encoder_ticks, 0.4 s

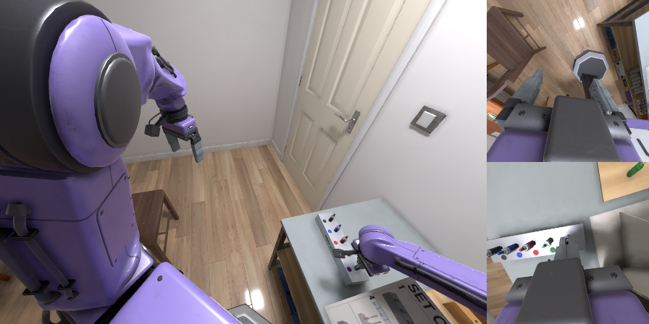R joints 100 44 55 110 -86 -84 149, 486 -229 112, 19 -25 -95, -79 -61 0, 4. L joints 170 -14 -38 113 42 -81 -21, 381 411 422, 0 0 -100, 0 -100 0, 94. Torso joints 796. Base. Camera 121 43 758, 63 37 -68, 51 -86 0
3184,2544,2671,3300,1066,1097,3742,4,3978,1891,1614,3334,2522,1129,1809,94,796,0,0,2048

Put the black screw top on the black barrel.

3183,2544,2672,3301,1066,1099,3742,32,3979,1890,1613,3335,2522,1128,1809,94,796,0,0,2048
